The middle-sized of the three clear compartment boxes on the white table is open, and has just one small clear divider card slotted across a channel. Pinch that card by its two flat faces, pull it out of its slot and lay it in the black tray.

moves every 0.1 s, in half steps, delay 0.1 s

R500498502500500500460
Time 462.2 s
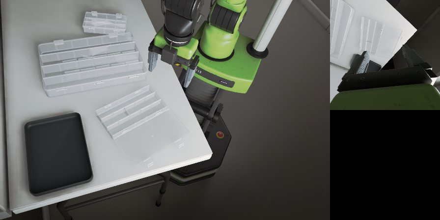C555 R521639376500600500590500456094e557569429

R492504503500496500460
R481512506500488500460
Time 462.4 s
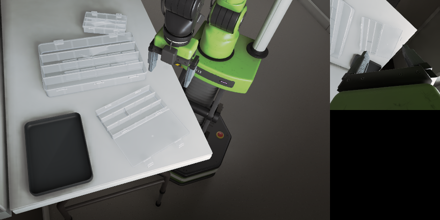C555 R521639376500600500590500456094e557569429

R469522509500478500500
R461530511500472500460
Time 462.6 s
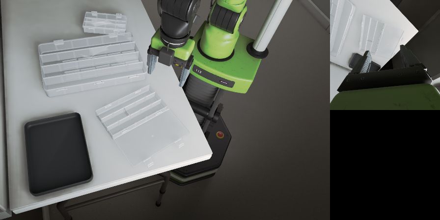C555 R518641376500600500593500462074e556570428

R457534510498466500460
R457538510498464500471
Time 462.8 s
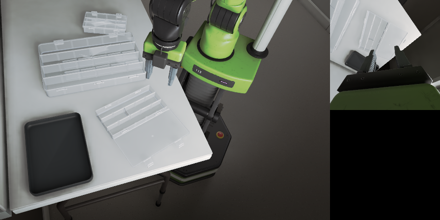C555 R513645377500600500596500473045e554571427

R457542510500464500500
R459544511500464500500
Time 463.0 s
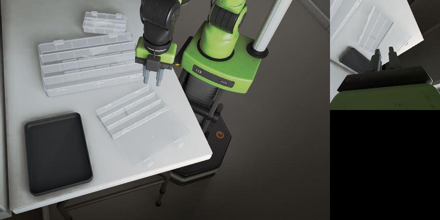C555 R509650378500600500599500487023e551573425

R461544511500462500500
R463546511500462500500
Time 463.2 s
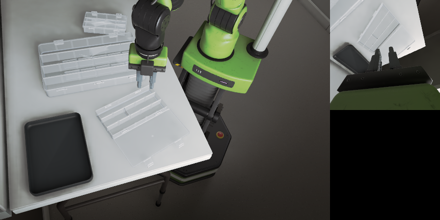C555 R504655379500600500600500501023e548575422

R465548509498464502500
R469550507498464502500
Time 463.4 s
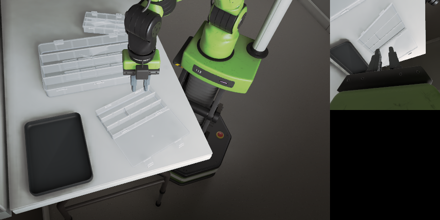C555 R500660380500600500599500516023e545577420

R473552508500464500500
R475554508500464500500
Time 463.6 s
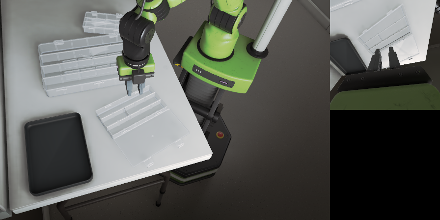C555 R497666380500600500596500529023e543580418

R479552506500466500500
R484548505500468500500
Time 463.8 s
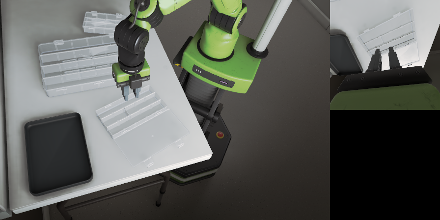C555 R494672381500600500591499542023e540583415

R488542505498474502500
R494538503498480502500
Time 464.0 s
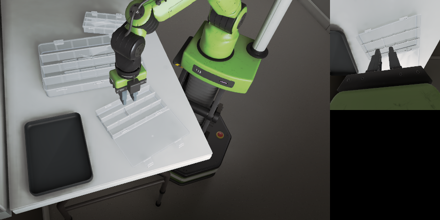C555 R492678381500600500585499552023e538586413

R498528504500488500500
R498520502500494500500
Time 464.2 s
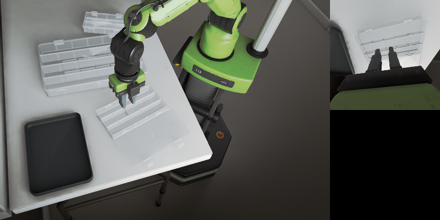C555 R492682382500600500581500558023e537588411

R498510502
hold
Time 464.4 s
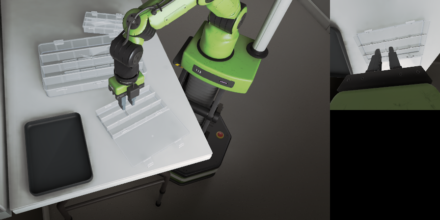C555 R492684382500600500581500559023e536589410

hold
hold
hold
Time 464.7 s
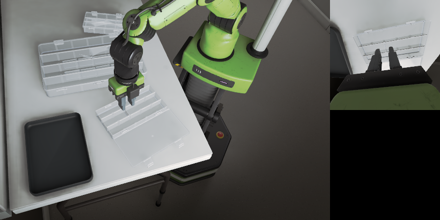C555 R492684382500600500581500559023e536589410

hold
R502496502
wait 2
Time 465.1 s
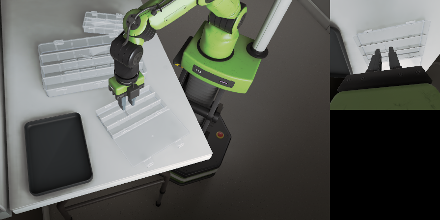C555 R492684382500600500581500559023e536589410

hold
R500506502
R500516500
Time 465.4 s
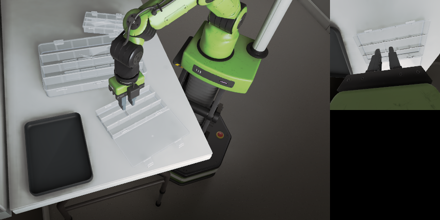C555 R492684382500600500581500559023e536589410

R502524500
R502528500
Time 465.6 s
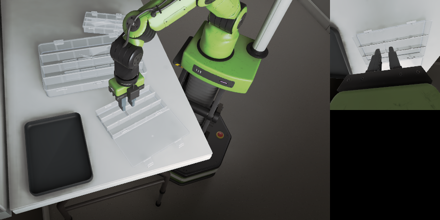C555 R492686381500600500581500559023e536590409

R502528502
R500524502
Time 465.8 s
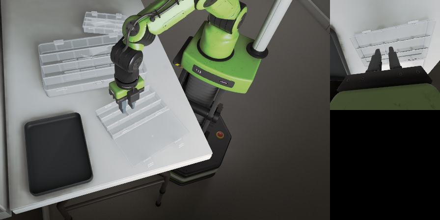C555 R492689381500600500581500559023e535592408

R500520502
R500514502
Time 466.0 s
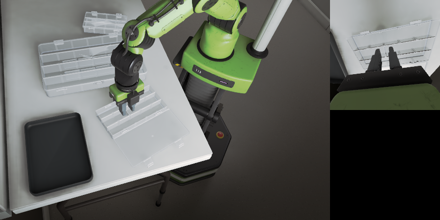C555 R492692381500600500581500559023e534593407

R500508502
R502506502
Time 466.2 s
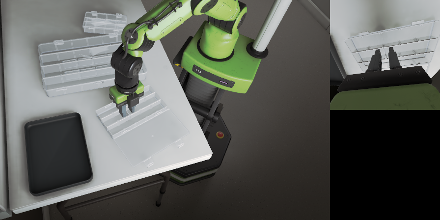C555 R492694381500600500581500559023e534594407

hold
hold
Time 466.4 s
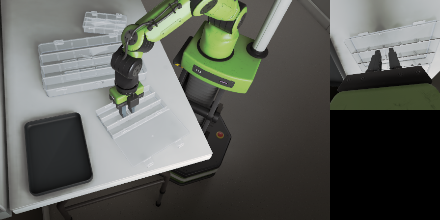C555 R492695381500600500581500559023e534595406

hold
R500498502500500500476
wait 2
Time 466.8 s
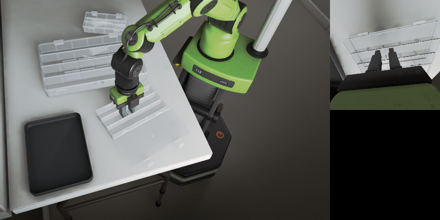C555 R492695381500600500581500559023e534595406

hold
hold
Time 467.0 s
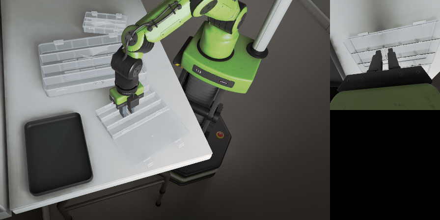C555 R492695381500600500581500559012e534595406

hold
hold
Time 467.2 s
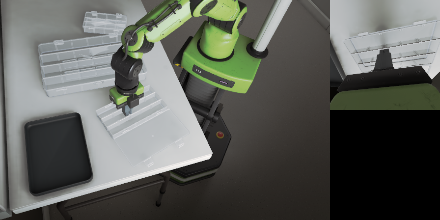C555 R492695381500600500581500559001e534595406

hold
R500490502
R500480502
